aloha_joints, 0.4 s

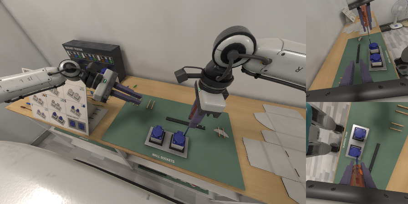R joints 97 24 -84 107 -81 96 -13, 388 -53 215, -1 0 -100, 99 12 -1, 25. L joints 47 81 -53 117 -54 47 -69, 430 188 215, 26 -79 -55, -96 -19 -19, 20. Torso joints 378. Base. Camera 144 25 546, 64 21 -74, 31 -95 0
[0.827, 1.415, -0.918, 2.049, -0.941, 0.828, -1.200, 0.16, 1.686, 0.415, -1.473, 1.866, -1.418, 1.675, -0.228, 0.19, 0.378, 0.000, 0.000, 0.000]

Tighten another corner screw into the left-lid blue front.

[0.830, 1.412, -0.916, 2.046, -0.943, 0.833, -1.195, 0.16, 1.724, 0.422, -1.534, 1.865, -1.390, 1.618, 0.654, 0.00, 0.377, 0.000, 0.000, 0.000]
